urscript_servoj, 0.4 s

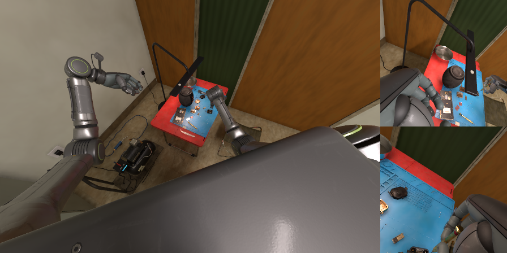R joints 19 13 90 -16 -87 54, 651 -401 75, 0 2 -100, 61 -79 -2, 0, tips 22 43 128, 23 65 130, 8 54 74, -12 52 66, -26 50 60. L joints 45 10 84 58 -103 35, 662 51 341, -54 -60 -59, -84 38 38, 10, tips 21 -36 128, 21 -76 130, 7 -52 88, -12 -48 79, -25 -47 71. Torso joints 531. Camera 120 -24 804, 49 -17 -85, -33 -94 0
servoj([0.3308, 0.2231, 1.5707, -0.2793, -1.5151, 0.9497]) # right
rq_move(255) # right
set_thumb([0.022, 0.043, 0.128]) # right
set_index([0.023, 0.065, 0.130]) # right
set_middle([0.008, 0.054, 0.074]) # right
set_ring([-0.012, 0.052, 0.066]) # right
set_little([-0.026, 0.050, 0.060]) # right
servoj([0.7783, 0.1773, 1.4741, 1.0143, -1.7924, 0.6173]) # left
rq_move(232) # left
set_thumb([0.021, -0.036, 0.128]) # left
set_index([0.021, -0.076, 0.130]) # left
set_middle([0.007, -0.052, 0.088]) # left
set_ring([-0.012, -0.048, 0.079]) # left
set_little([-0.025, -0.047, 0.071]) # left
set_torso([0.531])

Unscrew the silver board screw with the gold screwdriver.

servoj([0.5395, 0.1761, 1.2484, -0.4511, -1.9059, 1.6933]) # right
set_thumb([0.023, 0.054, 0.123]) # right
set_index([0.024, 0.056, 0.124]) # right
set_middle([0.008, 0.053, 0.075]) # right
set_ring([-0.012, 0.051, 0.067]) # right
servoj([0.7776, 0.1776, 1.4756, 1.0151, -1.7925, 0.6182]) # left
set_index([0.021, -0.076, 0.129]) # left
set_ring([-0.012, -0.048, 0.078]) # left
